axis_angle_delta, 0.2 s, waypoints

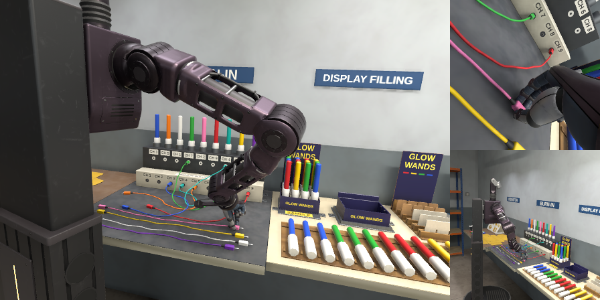R 313 -278 14, 14 -21 -97, 96 27 8, 7, tips 12 29 105, 19 49 105, 5 49 105, -8 33 51, -18 33 46. Base. Camera -379 -569 421, 88 43 -20, 45 -89 5

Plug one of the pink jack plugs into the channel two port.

position: 0.0 0.0 0.4; rotation: 0.99 -0.12 -0.03 0.5; gripper: 0.0; thumb: 0.3 2.0 -0.7; index: -0.1 -0.8 -0.3; middle: 0.0 -0.9 -0.4; ring: 0.0 0.0 -0.1; little: 0.0 0.0 -0.1
base: 0.0 0.0 0.1
